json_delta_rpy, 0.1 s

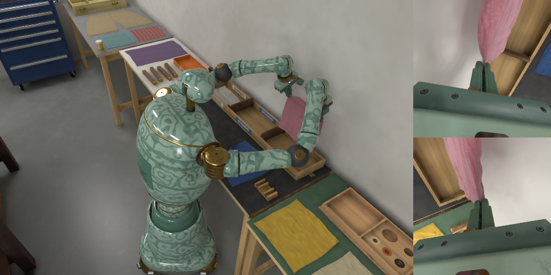R 653 -249 304, 40 0 -91, 91 0 40, 2. L 655 -35 309, 41 1 -91, -91 -1 -41, 3. Base. Camera -321 -897 1155, 37 63 -68, 87 -50 1

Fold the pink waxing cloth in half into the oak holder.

{"right": {"grip": 0.00}, "left": {"grip": 0.05}, "base": {"forward": -0.1, "left": -6.4, "turn_left": 0.0}}
